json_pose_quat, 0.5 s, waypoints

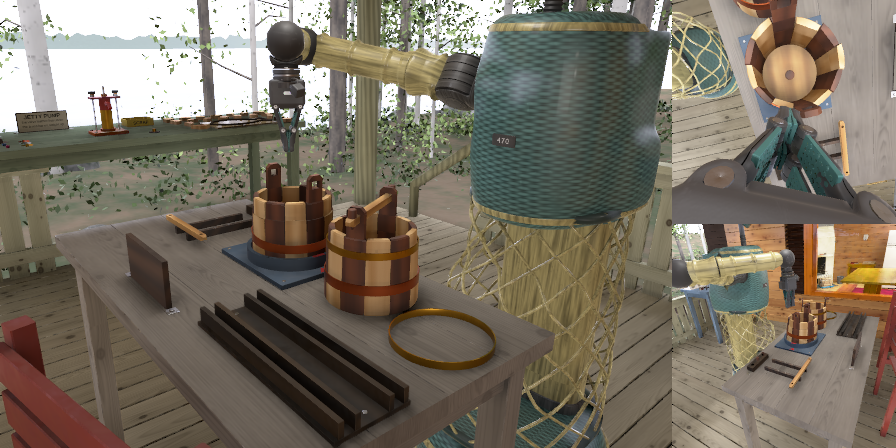R 575 -341 1043, 3 4 -100, 84 -54 0, 0. Base. Camera 1326 687 1271, -63 -71 -32, -75 66 1
{"arm": {"position": [0.575, -0.341, 1.043], "rotation": [0.012, -0.877, -0.480, -0.022], "gripper": 0.000}, "base": [0.000, 0.000, 0.000]}

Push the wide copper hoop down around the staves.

{"arm": {"position": [0.541, -0.395, 0.971], "rotation": [0.059, -0.869, -0.481, -0.103]}}
